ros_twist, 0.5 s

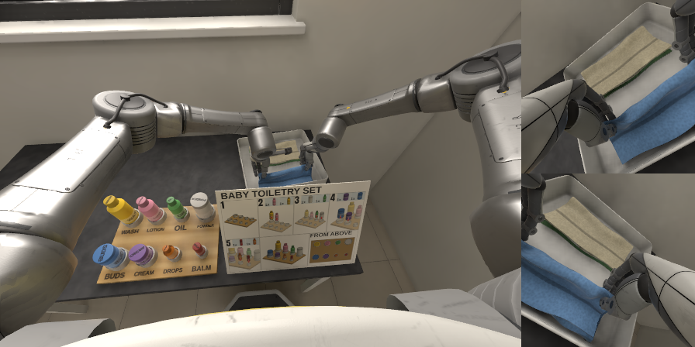R 635 -235 63, -25 -4 -97, 96 14 -25, 3, tips 18 44 132, 25 63 135, 7 63 135, -11 59 131. L 608 -50 64, -25 -4 -97, -96 -14 25, 5, tips 18 -44 132, 24 -64 134, 7 -65 135, -11 -60 131. Base. Head -4 52. Camera 132 -7 690, 61 -4 -79, -7 -100 0

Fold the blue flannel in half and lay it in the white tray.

right_twist: {linear: {x: 0.039, y: 0.005, z: -0.035}, angular: {x: 0.01, y: -0.03, z: 0.00}}
right_gripper: {position: 0.000}
right_thumb: {thumb_x: 0.000, thumb_y: 0.000, thumb_z: 0.000}
right_index: {index_x: 0.000, index_y: 0.000, index_z: 0.000}
right_middle: {middle_x: 0.000, middle_y: 0.000, middle_z: 0.000}
right_ring: {ring_x: 0.000, ring_y: 0.000, ring_z: 0.000}
left_twist: {linear: {x: 0.039, y: 0.006, z: -0.036}, angular: {x: 0.00, y: -0.03, z: 0.01}}
left_gripper: {position: 0.000}
left_thumb: {thumb_x: 0.000, thumb_y: 0.000, thumb_z: 0.000}
left_index: {index_x: 0.000, index_y: 0.000, index_z: 0.000}
left_middle: {middle_x: 0.000, middle_y: 0.000, middle_z: 0.000}
left_ring: {ring_x: 0.000, ring_y: 0.000, ring_z: 0.000}
cmd_vel: {linear: {x: 0.000, y: 0.000}, angular: {z: 0.000}}
head: {pan: 0.00, tilt: 0.00}
